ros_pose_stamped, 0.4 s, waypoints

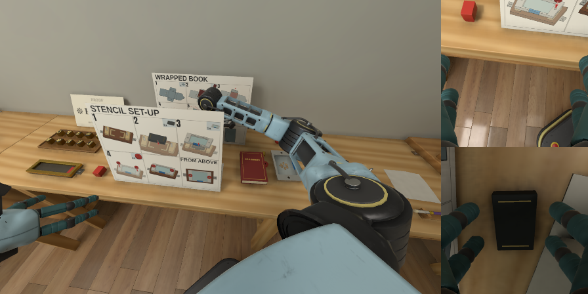R 512 -280 869, 0 0 -100, -86 50 0, 62, tips 19 -39 131, 19 39 131, -19 39 131, -19 -39 131. L 461 186 970, 58 -40 -71, -57 -82 -1, 112, tips 19 66 131, 19 -66 131, -19 -66 131, -19 66 131. Base. Head -35 46. Camera 120 -46 1336, 57 -40 -72, -57 -82 0
right_pose: {position: {x: 0.5118, y: -0.2802, z: 0.8690}, orientation: {x: 0.498, y: -0.867, z: 0.000, w: 0.002}}
right_gripper: {position: 0.0620}
right_thumb: {thumb_x: 0.0186, thumb_y: -0.0392, thumb_z: 0.1311}
right_index: {index_x: 0.0186, index_y: 0.0390, index_z: 0.1310}
right_middle: {middle_x: -0.0186, middle_y: 0.0393, middle_z: 0.1311}
right_ring: {ring_x: -0.0186, ring_y: -0.0394, ring_z: 0.1311}
left_pose: {position: {x: 0.4613, y: 0.1856, z: 0.9699}, orientation: {x: 0.881, y: -0.277, z: 0.367, w: 0.113}}
left_gripper: {position: 0.1117}
left_thumb: {thumb_x: 0.0186, thumb_y: 0.0661, thumb_z: 0.1311}
left_index: {index_x: 0.0186, index_y: -0.0661, index_z: 0.1310}
left_middle: {middle_x: -0.0186, middle_y: -0.0661, middle_z: 0.1310}
left_ring: {ring_x: -0.0186, ring_y: 0.0661, ring_z: 0.1310}
base: {forward: 0.0000, left: 0.0000, turn_left: 0.000}
head: {pan: -0.609, tilt: 0.801}

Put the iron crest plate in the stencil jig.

right_pose: {position: {x: 0.5125, y: -0.2778, z: 0.8385}, orientation: {x: 0.505, y: -0.863, z: 0.004, w: -0.001}}
right_gripper: {position: 0.0628}
right_thumb: {thumb_x: 0.0186, thumb_y: -0.0394, thumb_z: 0.1311}
right_index: {index_x: 0.0186, index_y: 0.0398, index_z: 0.1310}
right_middle: {middle_x: -0.0186, middle_y: 0.0398, middle_z: 0.1311}
right_ring: {ring_x: -0.0186, ring_y: -0.0397, ring_z: 0.1311}
left_pose: {position: {x: 0.4601, y: 0.1859, z: 0.9705}, orientation: {x: 0.881, y: -0.277, z: 0.367, w: 0.113}}
left_index: {index_x: 0.0186, index_y: -0.0662, index_z: 0.1310}
left_middle: {middle_x: -0.0186, middle_y: -0.0662, middle_z: 0.1310}
left_ring: {ring_x: -0.0186, ring_y: 0.0662, ring_z: 0.1310}
base: {forward: -0.0003, left: 0.0000, turn_left: 0.000}
